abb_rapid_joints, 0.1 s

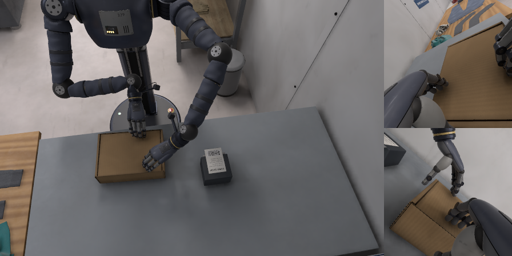R joints 39 11 -85 107 -19 -92 80, 457 64 81, 39 0 -92, 92 9 39, 58, tips 14 11 124, 21 83 125, 4 84 125, -13 83 121, -27 86 109. L joints 88 34 -123 72 -18 29 102, 607 123 93, 0 -21 -98, -41 89 -19, 93, tips 15 7 125, 21 -101 125, 4 -101 125, -13 -102 122, -28 -101 104. Torso joints 798. Base. Camera 1089 205 1196, -49 7 -87, 9 100 3
T_ROB_R: MoveAbsJ [39.0,11.0,-85.4,107.3,-19.4,-91.6,79.6], vmax, fine, tool0;
T_ROB_R: g_MoveTo 57.7;
T_ROB_R: Set_thumb [14.4,10.5,124.5];
T_ROB_R: Set_index [20.9,82.8,125.3];
T_ROB_R: Set_middle [3.9,83.6,124.9];
T_ROB_R: Set_ring [-12.7,83.2,121.4];
T_ROB_R: Set_little [-27.0,85.7,108.9];
T_ROB_L: MoveAbsJ [87.9,34.3,-123.1,71.7,-17.9,29.4,102.5], vmax, fine, tool0;
T_ROB_L: g_MoveTo 93.4;
T_ROB_L: Set_thumb [15.0,7.0,124.6];
T_ROB_L: Set_index [20.6,-101.3,125.4];
T_ROB_L: Set_middle [3.8,-101.5,125.2];
T_ROB_L: Set_ring [-12.6,-101.6,121.7];
T_ROB_L: Set_little [-27.6,-100.8,104.0];
Set_torso [798.2];
Set_base [0.0,0.0,0.0];

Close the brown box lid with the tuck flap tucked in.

T_ROB_R: MoveAbsJ [39.2,11.0,-84.9,107.6,-18.4,-91.9,78.9], vmax, fine, tool0;
T_ROB_R: g_MoveTo 55.6;
T_ROB_R: Set_thumb [14.5,10.3,124.5];
T_ROB_R: Set_index [20.9,82.3,125.3];
T_ROB_R: Set_middle [4.7,79.6,124.9];
T_ROB_R: Set_ring [-12.7,83.3,121.4];
T_ROB_L: MoveAbsJ [87.9,34.2,-123.0,71.6,-17.8,29.5,102.5], vmax, fine, tool0;
T_ROB_L: g_MoveTo 92.9;
T_ROB_L: Set_thumb [15.0,7.1,124.6];
T_ROB_L: Set_index [20.5,-100.5,125.3];
T_ROB_L: Set_middle [3.8,-101.3,125.3];
T_ROB_L: Set_ring [-12.5,-101.2,121.7];
T_ROB_L: Set_little [-27.5,-100.8,104.0];
